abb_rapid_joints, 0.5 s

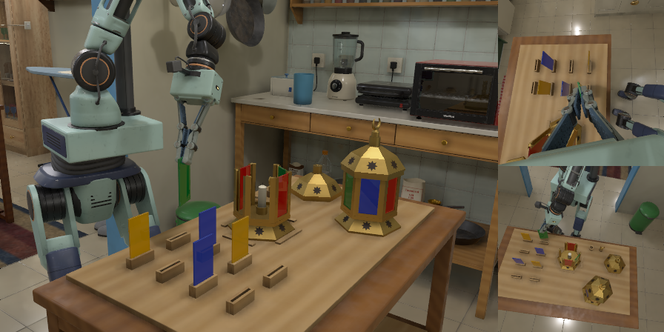R joints -74 23 -61 126 -8 35 80, 445 28 216, 24 -37 -90, -84 -55 -1, 3. Torso joints 387. Camera 1311 -483 480, -75 60 -28, 62 79 2
MoveAbsJ [-74.2,23.1,-61.4,125.7,-8.3,34.9,79.8], vmax, fine, tool0;
g_MoveTo 2.8;
Set_torso [387.3];

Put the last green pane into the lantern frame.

MoveAbsJ [-86.2,10.3,-65.1,125.5,-21.2,37.0,73.0], vmax, fine, tool0;
g_MoveTo 0.0;
